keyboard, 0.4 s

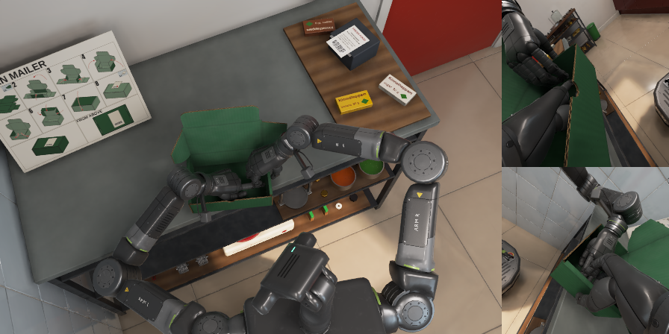R -8 1280 544, 0 100 0, -96 0 -27, 26, tips 15 26 125, 21 67 125, 4 67 125, -12 68 122, -27 70 110. L -110 1350 513, 5 100 2, -92 5 -38, 0, tips 31 -84 85, 24 -144 96, 5 -40 64, -10 -38 59, -22 -37 54. Base. Camera 2191, -4 91 41, 100 4 0

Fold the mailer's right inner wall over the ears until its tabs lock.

R> x1 L> d1 r2 l1 thumb 0 7 2 index 2 2 2 middle 1 1 0
